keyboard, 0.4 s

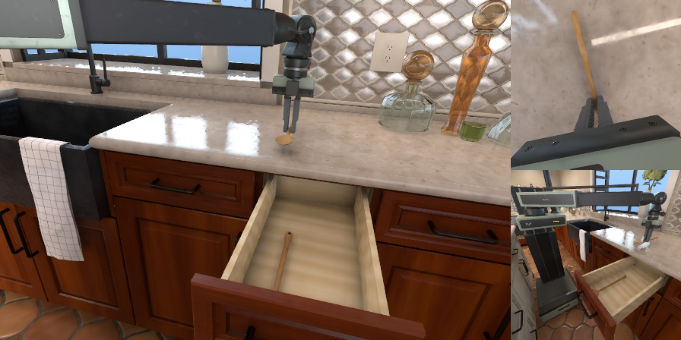R 109 247 834, -1 100 0, 97 1 -23, 10. Camera 1201, 2 42 91, 100 -4 0

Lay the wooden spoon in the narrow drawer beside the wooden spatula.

> d1 r1 s18 x10
